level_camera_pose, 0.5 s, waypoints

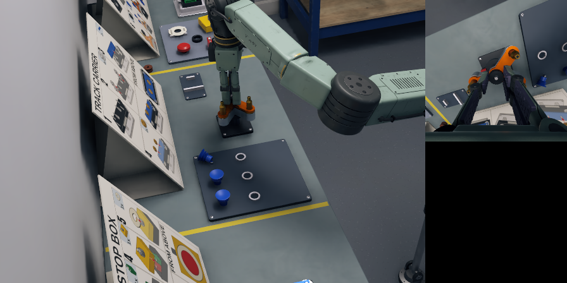R -21 829 1127, 0 100 0, -15 0 -99, 28. Camera 923, -5 66 75, 100 8 0
R495707532500600500485500401028

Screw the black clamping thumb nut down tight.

R495707532500600500479500402000
